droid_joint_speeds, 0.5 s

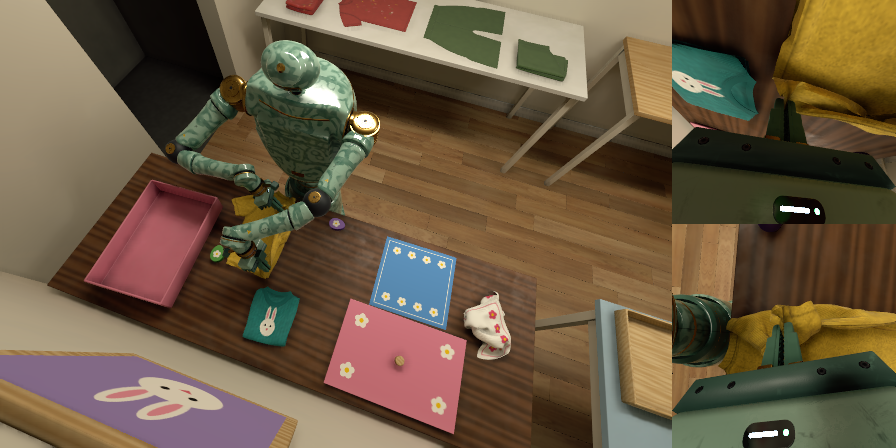R joints 71 37 -83 131 85 -75 4, 341 -2 77, 1 55 -83, 95 26 18, 4. L joints 91 -7 -97 48 110 -119 11, 586 44 62, 9 41 -91, -99 -5 -12, 4. Torso joints 279. Base. Camera 811 346 1124, -42 -10 -90, -32 95 5

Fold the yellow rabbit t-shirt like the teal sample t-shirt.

[0.26, -0.52, -0.15, -0.18, 0.14, -0.37, 0.91, 0.98, 0.03, 0.32, 0.04, 0.33, 0.07, 0.14, -0.08, 0.98, 0.002, 0.000, 0.000, 0.000]
